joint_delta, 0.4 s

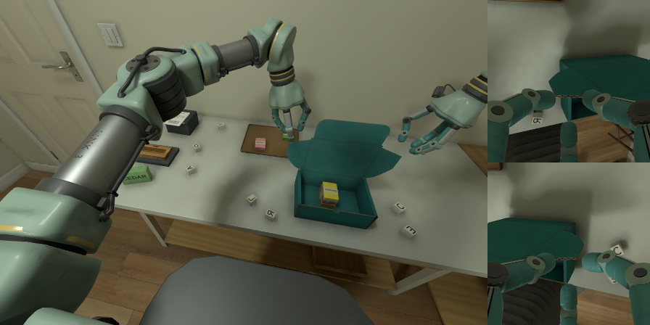R joints 106 43 -104 53 -97 111 -86, 604 -358 1030, 0 31 -95, -50 -82 -27, 32, tips 0 -24 146, 21 12 146, -21 12 146. L joints 100 7 -90 58 -101 99 -41, 604 -35 1030, 0 -31 -95, 49 -83 27, 32, tips 0 24 147, 20 -12 147, -21 -12 147. Torso joints 333. Base. Camera 107 13 1371, 70 14 -70, 19 -98 0

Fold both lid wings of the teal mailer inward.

R500500502506500498507501t500500500i500500500m500500500 L499503499499500500497501t500501500i499500500m500500500 B500500500
